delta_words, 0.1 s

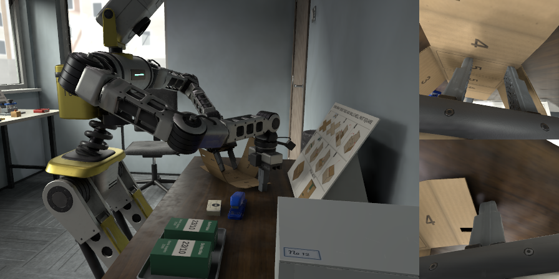R 167 350 978, -2 100 5, 47 5 -88, 0. L 71 346 1189, 29 80 -52, 88 0 48, 44. Base. Camera 363, 0 20 98, 100 0 0

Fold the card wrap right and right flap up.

R left 4 down 1 away 6 tipaway 1 tipleft 1 open 1 L left 1 down 5 away 1 tipaway 0 open 1
